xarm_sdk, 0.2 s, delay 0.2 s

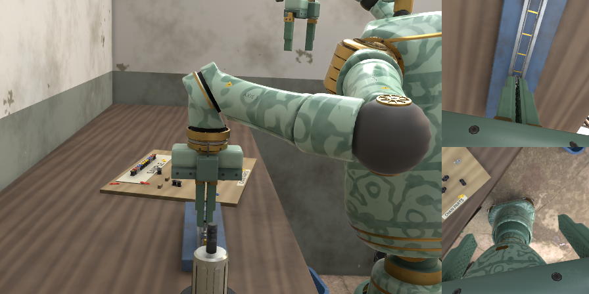R 394 -118 1172, 0 0 -100, 0 -100 0, 110. L 227 490 902, -1 0 -100, -78 -63 0, 3. Camera -229 1091 1205, 57 -79 -23, -81 -59 5
right.set_servo_cartesian([394.1, -117.9, 1171.7, -180.0, 0.1, 0.0])
right.set_gripper_position(850)
left.set_servo_cartesian([227.3, 489.9, 902.3, 179.8, 0.3, -50.8])
left.set_gripper_position(24)

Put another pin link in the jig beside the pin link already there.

right.set_servo_cartesian([394.2, -118.0, 1171.5, -180.0, 0.1, 0.0])
left.set_servo_cartesian([228.4, 489.9, 897.1, 179.5, -0.4, -50.6])
left.set_gripper_position(1)
